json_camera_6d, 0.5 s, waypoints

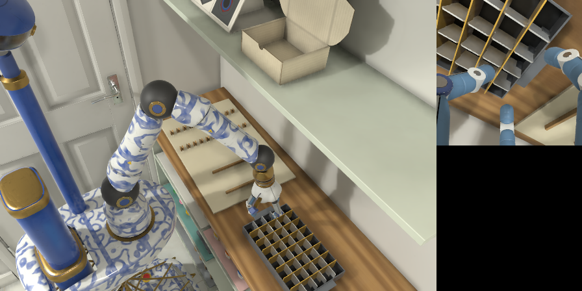R 168 209 1206, 19 69 70, -50 -54 68, 67, tips 0 -26 146, 48 22 150, -41 20 149. Base. Camera 1126, -1 -70 -72
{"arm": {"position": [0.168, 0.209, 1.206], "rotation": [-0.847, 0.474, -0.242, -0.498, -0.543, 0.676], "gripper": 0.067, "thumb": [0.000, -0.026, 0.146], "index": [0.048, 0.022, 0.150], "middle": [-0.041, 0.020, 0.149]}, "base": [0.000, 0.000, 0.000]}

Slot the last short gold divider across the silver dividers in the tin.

{"arm": {"position": [0.116, 0.177, 1.170], "rotation": [-0.763, 0.643, -0.065, -0.458, -0.466, 0.757], "gripper": 0.038, "thumb": [0.000, -0.027, 0.146], "index": [0.024, 0.014, 0.146], "middle": [-0.025, 0.014, 0.147]}, "base": [0.000, 0.000, 0.000]}
